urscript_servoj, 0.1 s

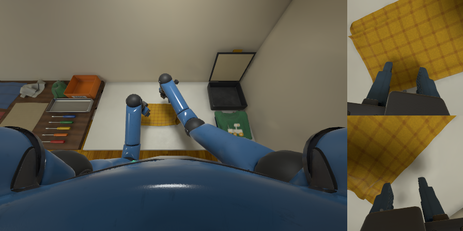R joints -28 35 66 -3 -95 -113, 599 49 80, 12 0 -99, 62 78 8, 43. L joints -3 1 117 0 -104 -32, 475 198 91, 24 -1 -97, -55 -83 -13, 41. Torso joints 670. Base. Head 0 63. Camera 94 0 796, 46 0 -89, 0 -100 0
servoj([-0.4934, 0.6141, 1.1450, -0.0567, -1.6496, -1.9784]) # right
rq_move(139) # right
servoj([-0.0469, 0.0208, 2.0372, -0.0030, -1.8193, -0.5533]) # left
rq_move(143) # left
set_torso([0.670])
set_base([0.000, 0.000, 0.0000])
set_head([0.0025, 1.0982])

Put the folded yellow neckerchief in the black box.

servoj([-0.5140, 0.6197, 1.1263, -0.0706, -1.6243, -2.0641]) # right
servoj([-0.0816, -0.0136, 2.0615, -0.0087, -1.7908, -0.4301]) # left
set_base([0.000, 0.000, -0.0002])
